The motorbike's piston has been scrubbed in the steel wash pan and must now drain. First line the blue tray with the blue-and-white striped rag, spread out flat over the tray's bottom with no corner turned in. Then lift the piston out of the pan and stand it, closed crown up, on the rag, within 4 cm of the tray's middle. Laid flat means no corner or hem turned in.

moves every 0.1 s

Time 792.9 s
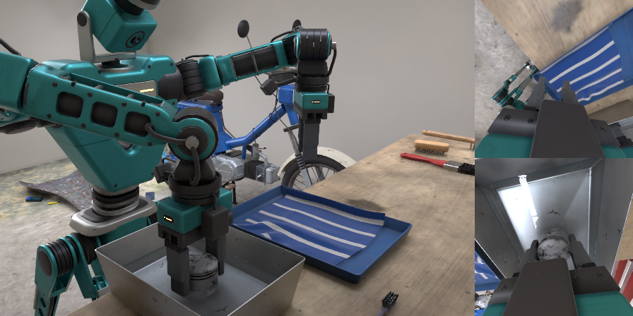C518 R488590386500600500434500425054e417515386 L539567468500600500506500400034e542519542

R500500500500500500460 L535490531
R500500500500500500490 L535490530
R500500500500500500490 L530491526
R500500500500500500490 L522493520
L513496511e498497507
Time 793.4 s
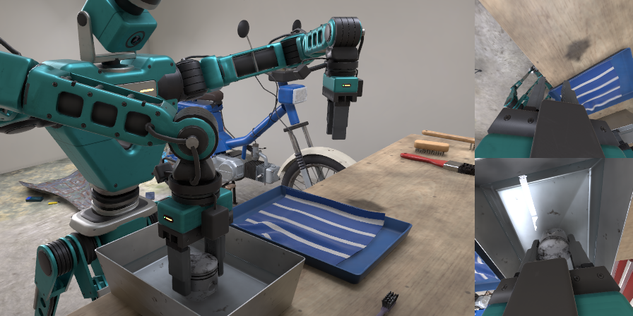C518 R488590386500600500434500425054e417515386 L556562483500600500506500400034e541521554

L505499504
hold
hold
hold
hold
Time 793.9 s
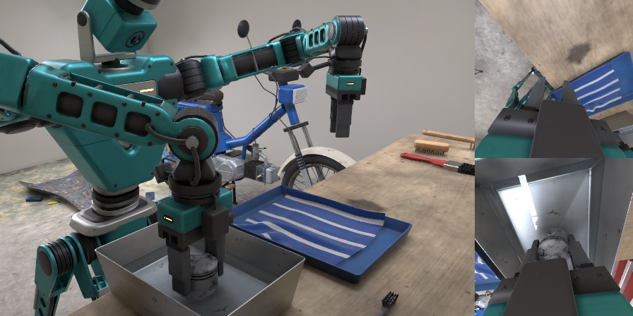C518 R488590386500600500434500425054e417515386 L557562484500600500506500400034e541520555

R500491500
R500481500
R500474500
R500472500e497486505
R500468500
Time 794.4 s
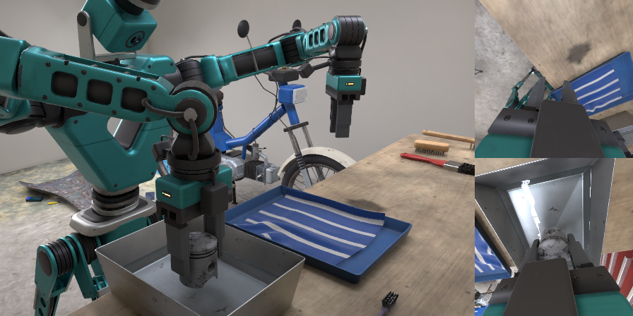C518 R488580385500600500434500425054e416511387 L557562484500600500506500400034e541520555

R500464500
R500468500
R500476500
R500487501
hold
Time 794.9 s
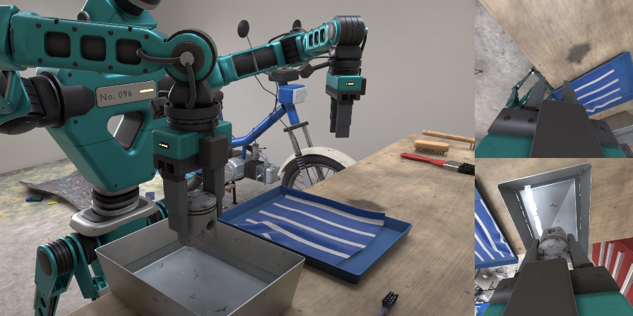C518 R488565386500600500434500425054e414506389 L557562484500600500506500400034e541520555

hold
hold
hold
R508500508
R517500517e517495508
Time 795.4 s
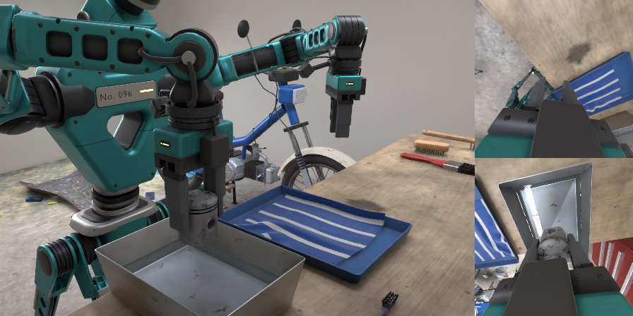C518 R489566387500600500434500425054e416506390 L557561484500600500506500400034e541520555

R525499527e525494512
R531499533e531497515 L500500501
R534500536e534499518
R535500537e534500521
R534501537e534502522
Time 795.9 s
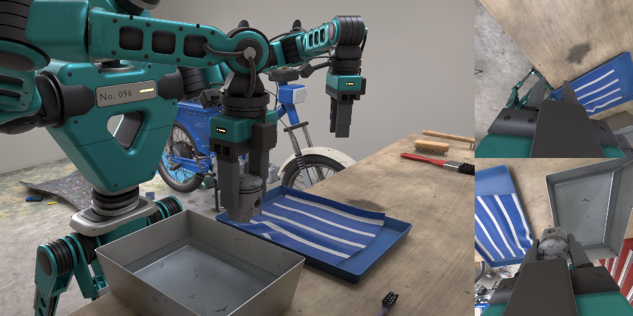C518 R506566405500600500434500425054e433504399 L557562484500600500506500400034e541520555

R533502537e534504524
R533505536e533507526
R533509535e533511528
R533513535e532515529
R532517534e531518531
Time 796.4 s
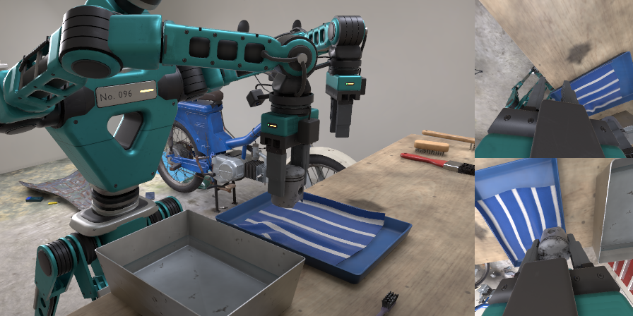C518 R524570425499600500434500425054e452509414 L557561484500600500506500400034e541520555

R530519532
R527519529
R519522520
R510525510
R503523503
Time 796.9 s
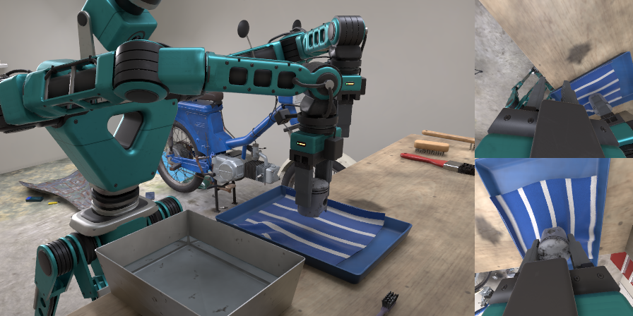C518 R537582438500600500434500425054e464521428 L557561484500600500506500400034e541520555

R500519500
R500515499
R500511500
R500505500
hold
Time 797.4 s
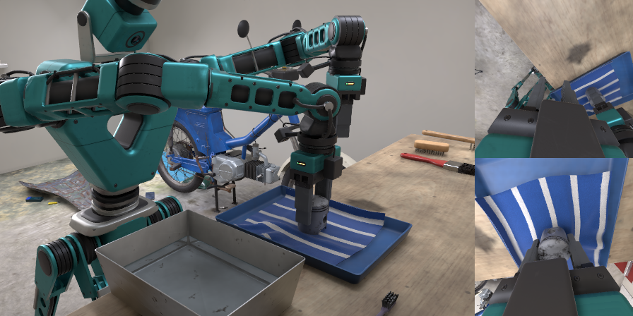C518 R537590438500600500434500425054e464525428 L557561484500600500506500400034e541520555

hold
hold
R500500500500500500524
hold
hold
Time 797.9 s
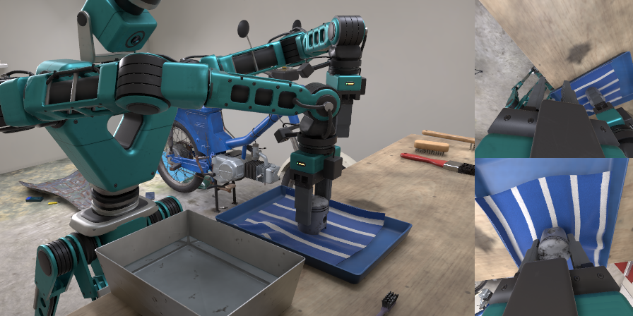C518 R537590438500600500434500425055e464525427 L557561484500600500506500400034e541520555

hold
hold
hold
R500495500
R500485500e499490503
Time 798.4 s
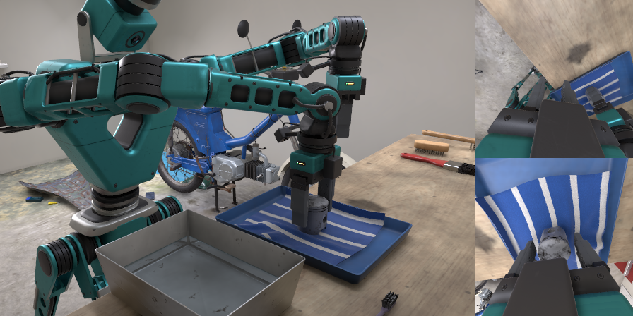C518 R537589438500600500434500425078e464525428 L557562484500600500506500400034e541520555

R500472500e498485504
R499460500e497481505
R494456501e494477501
R486456502e487471493
R477460503e480467485
